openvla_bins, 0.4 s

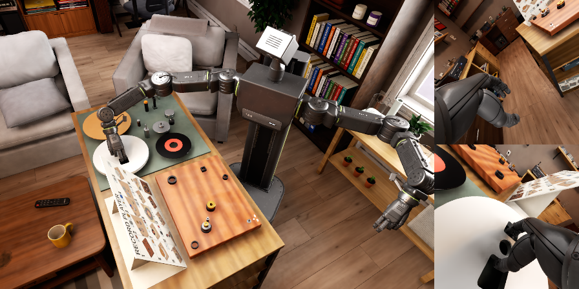R -447 48 1331, -7 68 73, 47 66 -58, 44, tips 13 11 105, 20 68 105, 5 68 105, -8 34 53, -18 33 48. L 583 280 1014, -6 69 72, 73 -46 50, 43, tips 12 -12 104, 20 -67 105, 5 -67 105, -8 -34 56, -18 -33 50. Base. Camera 1067, 6 -69 -73

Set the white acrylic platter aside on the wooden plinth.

129 124 125 128 128 128 92 128 130 127 128 125 127 129 125 127 128 128 125 128 129 125 128 128 128 128 128 128 135 128 128 128 128 128 128 128 128 128 128 128 128 128 128 128 128 128 128
